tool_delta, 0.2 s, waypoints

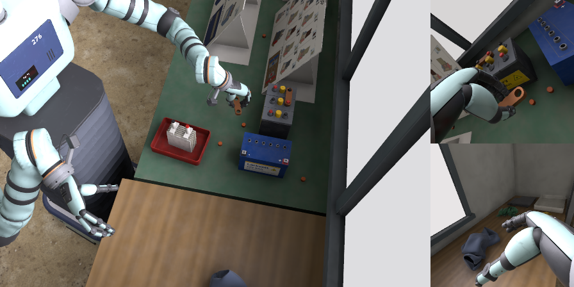R -208 805 287, 79 61 1, 3 -2 -100, 81, tips 13 -10 103, 18 89 104, 3 90 105. L 89 1030 719, 0 100 0, -98 0 -18, 16, tips 12 -25 104, 20 -53 105, 6 -54 105. Base. Camera 1153, 2 87 49, 100 -2 0

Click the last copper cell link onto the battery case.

R500500500 L510449470500500524485t500489497i499504499m500506498 B500500500
